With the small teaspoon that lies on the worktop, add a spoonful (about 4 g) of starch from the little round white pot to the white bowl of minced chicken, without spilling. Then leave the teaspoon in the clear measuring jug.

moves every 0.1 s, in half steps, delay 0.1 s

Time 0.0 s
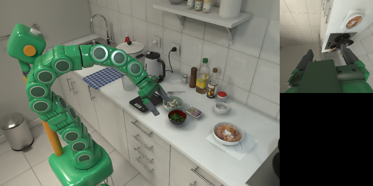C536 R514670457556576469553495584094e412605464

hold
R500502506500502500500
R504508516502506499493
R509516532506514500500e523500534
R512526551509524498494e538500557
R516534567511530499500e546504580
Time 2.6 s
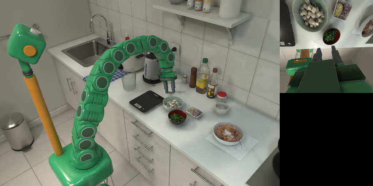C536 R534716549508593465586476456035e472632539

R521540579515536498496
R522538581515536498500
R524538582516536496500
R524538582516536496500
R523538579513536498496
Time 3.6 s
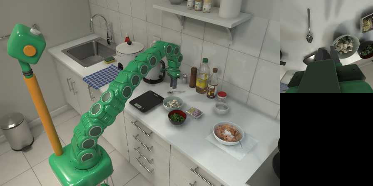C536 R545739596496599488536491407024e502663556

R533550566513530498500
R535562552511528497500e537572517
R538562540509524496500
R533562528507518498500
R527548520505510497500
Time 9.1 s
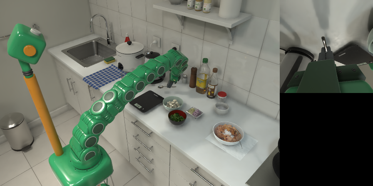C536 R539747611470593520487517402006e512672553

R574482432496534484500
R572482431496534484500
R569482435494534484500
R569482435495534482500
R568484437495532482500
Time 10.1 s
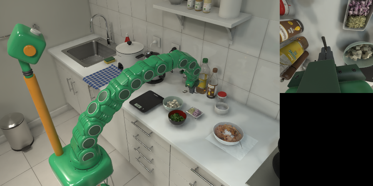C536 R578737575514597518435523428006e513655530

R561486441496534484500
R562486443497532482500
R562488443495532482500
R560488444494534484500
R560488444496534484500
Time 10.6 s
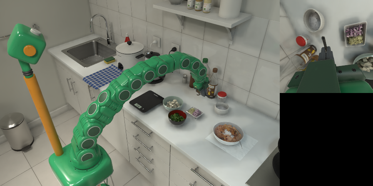C536 R595733560533594507419532450006e515654526

R559490446497534482500
R559488448497534482500
R558488450496534484500
R555494454494534484500
R548504458495532482500
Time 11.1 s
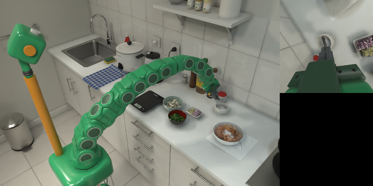C536 R611730546546589491413543476006e520660525

R539514466497530482500
R531522472496528484500
R522520481497522489500
R513512491498514493500
hold
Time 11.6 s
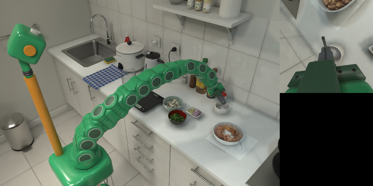C536 R618735539552583478415552493006e523666527

hold
hold
hold
R501500496495496494500
R504502495491492487500
R504502495487486480500
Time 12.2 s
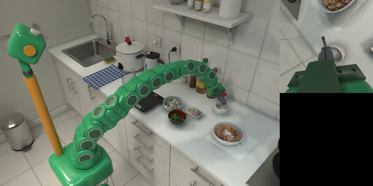C536 R619735539555580477417555491006e521667528

R502504494482484476500
R502504494482482476500
R504506495482482476500
R506512495487486482500
R504526499491490487500
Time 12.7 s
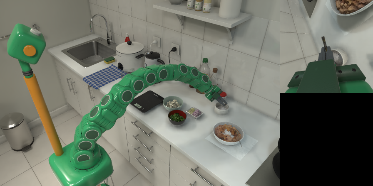C536 R620736537575562475433569471006e513669531

R501536502493494494500
R500544506494498500500
R503536505490500505500
R502520509488500507500
R495506511490500507500
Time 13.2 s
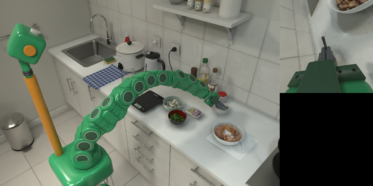C536 R621745538576559473436567463006e514677533

R485502515493498508500
R480504517500500508500
R479504517506502508500
R479504517509510513500
R479502517508516517500
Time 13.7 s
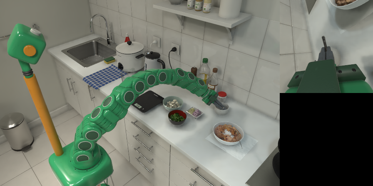C536 R618746541573562472432563462006e513676535

R477504516510518517500
R478506512515516515500
R486504506514512510500
R496500501510508507500
R497496497511508505500
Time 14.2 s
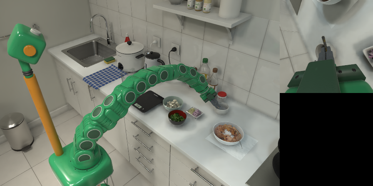C536 R612747545560575470420556479006e516673536

R497496495515510506500
R496498493521512508500
R496500491526514512500
R496500491530514513500
R498502491530512513500
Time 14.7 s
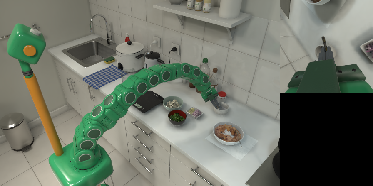C536 R611746544551583477415552495006e519669532

R498502493530512513500
R497502495530512513500
R500500492531510515500
R500500492531508515500
R500502492531508515500
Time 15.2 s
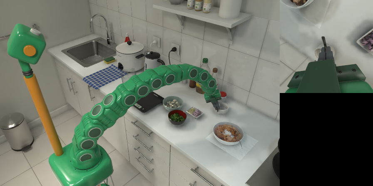C536 R611747542538592497409538518006e525666520

R500502494531508515500
R500502492531506515500
R500502494530504517500
R501502496530504517500
R501500496530504517500
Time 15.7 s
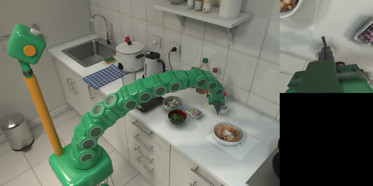C536 R611748540524594522407517531006e531669507

R504496495529502515500
R507490492525500514500
R514482487520500510500
R512484487514500508500e524530474
R509490490e517518484
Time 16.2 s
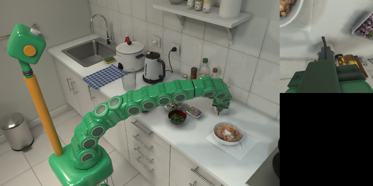C536 R612746539512589544406496534006e538678497

R502498499e508508494
R502496501500500500500
hold
hold
hold
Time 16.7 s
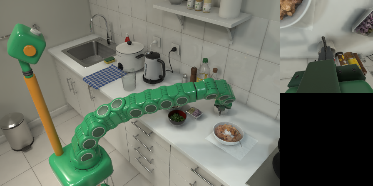C536 R614744538510588547406493534006e540680495

hold
hold
R500496494
R499490483
R497480466
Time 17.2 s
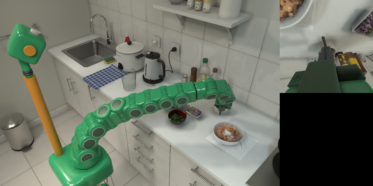C536 R613743536511588547406493534006e540679493

R497472453
R497466439
R495466430
R494472419
R495480411
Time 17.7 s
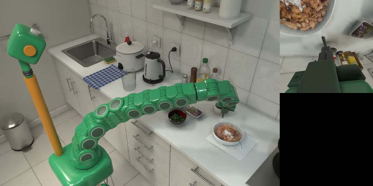C536 R613736521511588547406493534006e539675485

R495486403500498500500
R494492398
R493498396
R493500394498500499500
R494506400495500496500
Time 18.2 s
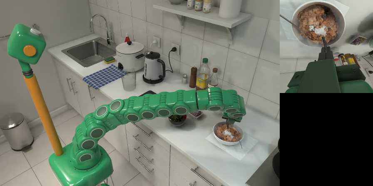C536 R612733494511588547406494534006e538673469

R495512409492498493500
R496518422490500491500
R497520439491500489500
R497514460491500489500
R498510477493500494500
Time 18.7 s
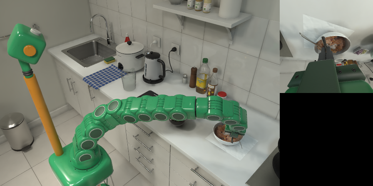C536 R611737474517589541406503533006e534671457

R499506489497500497500
hold
hold
hold
hold
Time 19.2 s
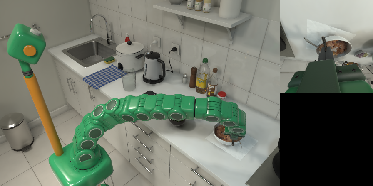C536 R611739471519590539406506533006e532669455

hold
R500498500
hold
R500498500
hold
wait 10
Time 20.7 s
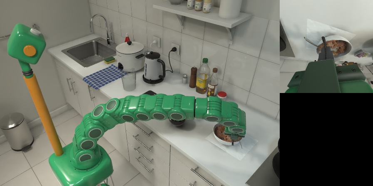C536 R611738472519590539406506533006e532669455

hold
hold
hold
hold
hold
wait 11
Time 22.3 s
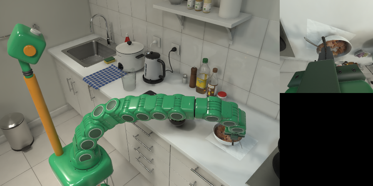C536 R611738472519590539406506533006e532669455

hold
hold
hold
hold
hold
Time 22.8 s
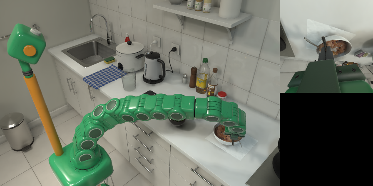C536 R611738472520590539406506533006e532669455

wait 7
R499500502493500494500
R497502503487500486500
R494504505481500480500
R494506505478500475500
R493500508477498472500
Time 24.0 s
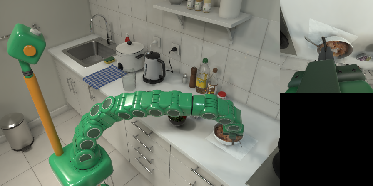C536 R610739472530591530407520532006e524660456

R493502508477498472500
R494498505477500472500
R494496507477500471500
R496490505475500470500
R496492505475500472500
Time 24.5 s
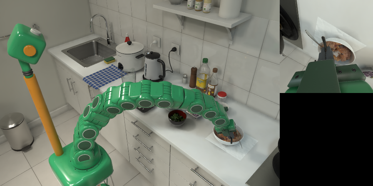C536 R609739474551585513415547525006e515652460

R494494507479500473500
R494494507480498475500
R496494505481498478500
R494498505483500479500
R494498507483500479500
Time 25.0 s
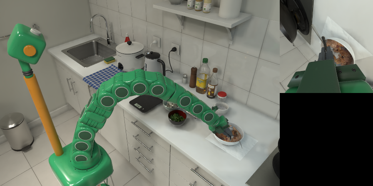C536 R608738475571570496431571512006e507649480

R494500507483500480500
R496496507483500480500
R496494507481500478500e471550585
R494498507480500475500e469564585
R492498506478500475500e467576584
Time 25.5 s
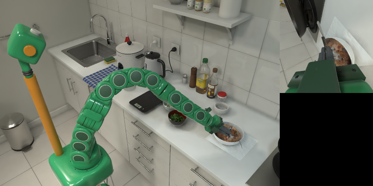C536 R607737476582555486445583500006e501658498

R490498505476500474500e464588581
R491496508477500472500e464594573
R491498508479500473500e471586558
R494498507483500479500e480568540
R496498501489500486500e489542522
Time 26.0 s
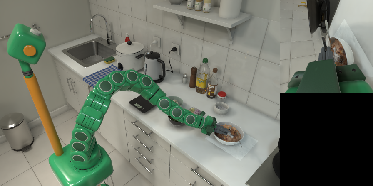C536 R605736477593529478466592482006e493679518

Re495516509
hold
hold
hold
hold
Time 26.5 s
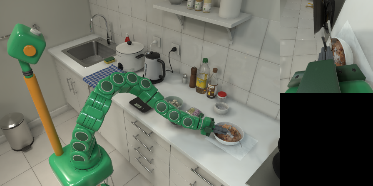C536 R604736477595523477472593478006e491684520

hold
hold
hold
hold
hold
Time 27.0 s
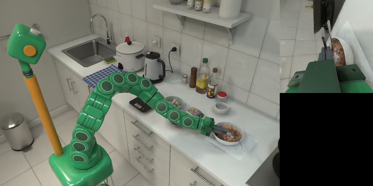C536 R604736477595523477472593478006e491684520

hold
hold
hold
hold
hold
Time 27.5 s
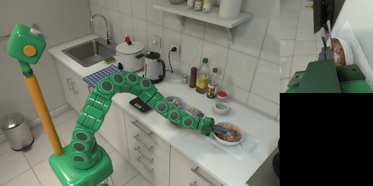C536 R604736477595523477472593478006e491684520

hold
hold
hold
hold
hold
